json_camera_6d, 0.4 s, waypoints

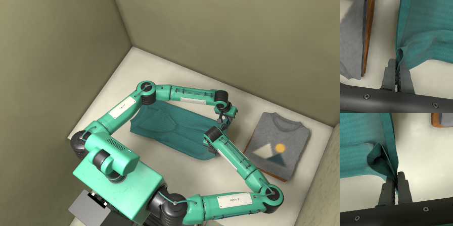R 243 200 1692, 18 45 87, 88 33 -35, 6. L 328 34 1758, 36 50 79, -82 -23 52, 5. Base. Camera 1792, -13 -43 -89
{"right": {"position": [0.243, 0.200, 1.692], "rotation": [0.446, -0.828, 0.339, 0.877, 0.328, -0.352], "gripper": 0.006}, "left": {"position": [0.328, 0.034, 1.758], "rotation": [-0.443, 0.835, -0.327, -0.822, -0.233, 0.520], "gripper": 0.005}, "base": [0.000, 0.000, 0.000]}

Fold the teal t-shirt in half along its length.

{"right": {"position": [0.209, 0.177, 1.681], "rotation": [0.447, -0.826, 0.343, 0.881, 0.340, -0.329], "gripper": 0.007}, "left": {"position": [0.293, 0.011, 1.748], "rotation": [-0.439, 0.836, -0.330, -0.825, -0.229, 0.517], "gripper": 0.000}, "base": [0.000, 0.000, 0.000]}
